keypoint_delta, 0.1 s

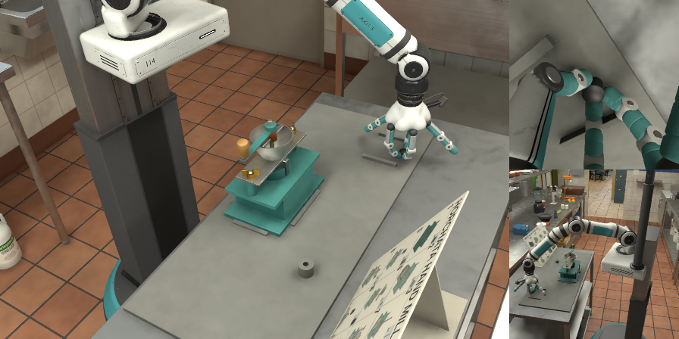R 311 855 1102, 0 100 0, -52 0 -85, 16, tips 0 -17 147, 112 -37 130, 9 13 147, -10 13 147, -112 -36 130. Base. Camera 883, -5 63 78, 100 8 0

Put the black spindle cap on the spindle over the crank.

R500499500492501486509501514t500531476i495502504m483476479r518476479l506502505 B500500500
